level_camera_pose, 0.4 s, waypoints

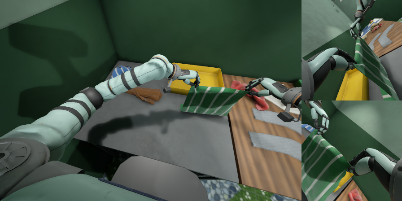R 385 355 295, -20 88 44, -21 -47 86, 0, tips 10 35 103, 18 38 104, 4 42 105. L 183 376 348, 44 90 6, -89 45 -12, 0, tips 12 -44 103, 19 -50 105, 4 -44 103. Base. Head 14 49. Camera 1382, -2 81 58, 100 3 0
R596589324480588544479453586000t500500500i500500500m500500500 L546594337544590506411545488000t500500500i500500500m500500500 B500500500 E500500

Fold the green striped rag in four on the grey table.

R594596316480590539478457588000t507532481i496479488m500488493 L544602329541591505410541486000t506472483i497520490m500507497 E499500
